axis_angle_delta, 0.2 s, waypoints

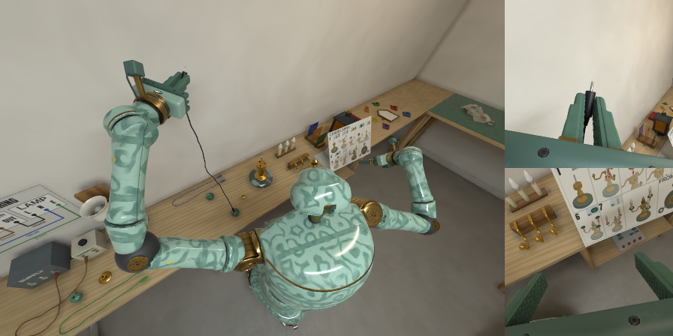R 336 -554 307, 64 1 -77, 1 -100 0, 110. L 428 293 827, 85 -53 4, -51 -83 -24, 12. Base. Camera -89 257 1048, 60 -18 -78, -30 -95 -1

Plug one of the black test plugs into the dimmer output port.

right position: 0.0 -0.2 0.0; rotation: 0.99 0.15 0.03 0.1
left position: 0.1 -0.2 0.0; rotation: 0.67 0.72 0.17 0.5; gripper: 0.0
base: -0.2 8.1 -2.0
